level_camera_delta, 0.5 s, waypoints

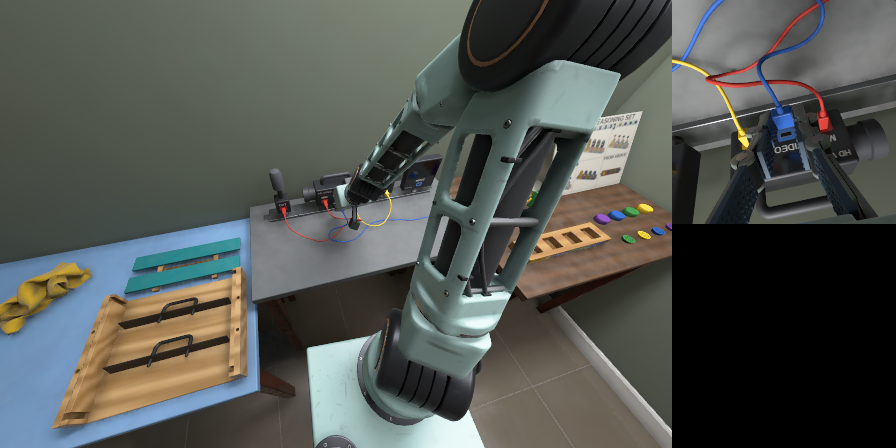R 20 552 538, -18 82 54, -95 -1 -30, 20. Camera 639, 0 77 64, 100 0 0

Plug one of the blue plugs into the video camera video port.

R499511506501507499480
